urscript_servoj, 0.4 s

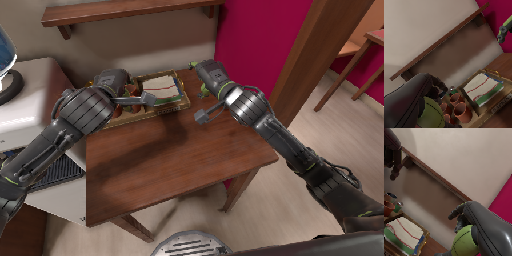R joints 31 30 -35 122 5 -52 37, 550 -86 180, 67 24 -71, 66 25 71, 49, tips 15 3 124, 15 91 125, 6 44 74, -10 40 66, -21 39 60. L joints 48 32 -47 128 9 -91 57, 516 115 180, 45 -4 -89, -89 -1 -46, 49, tips 15 -3 125, 15 -91 125, 7 -44 74, -10 -40 66, -21 -39 60. Torso joints 372. Base. Head -8 52. Camera 97 -11 534, 61 -9 -79, -14 -99 0
servoj([0.5325, 0.5321, -0.6068, 2.1353, 0.0891, -0.9092, 0.6395]) # right
rq_move(124) # right
set_thumb([0.015, 0.003, 0.124]) # right
set_index([0.015, 0.091, 0.125]) # right
set_middle([0.006, 0.044, 0.074]) # right
set_ring([-0.010, 0.040, 0.066]) # right
set_little([-0.021, 0.039, 0.060]) # right
servoj([0.8373, 0.5666, -0.8289, 2.2296, 0.1596, -1.5930, 0.9960]) # left
rq_move(124) # left
set_thumb([0.015, -0.003, 0.125]) # left
set_index([0.015, -0.091, 0.125]) # left
set_middle([0.007, -0.044, 0.074]) # left
set_ring([-0.010, -0.040, 0.066]) # left
set_little([-0.021, -0.039, 0.060]) # left
set_torso([0.372])
set_base([0.000, 0.000, 0.0000])
set_head([-0.1403, 0.9078])

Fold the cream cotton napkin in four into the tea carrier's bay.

servoj([0.5096, 0.5837, -0.5760, 2.1919, 0.1322, -0.9070, 0.6476]) # right
rq_move(113) # right
set_thumb([0.015, 0.001, 0.124]) # right
set_index([0.015, 0.094, 0.125]) # right
set_middle([0.006, 0.043, 0.074]) # right
servoj([0.8241, 0.5976, -0.8207, 2.3015, 0.1453, -1.6213, 0.9973]) # left
rq_move(114) # left
set_thumb([0.015, -0.001, 0.125]) # left
set_index([0.015, -0.094, 0.125]) # left
set_little([-0.022, -0.039, 0.059]) # left
set_base([0.000, 0.000, -0.0001])
set_head([-0.1416, 0.9068])
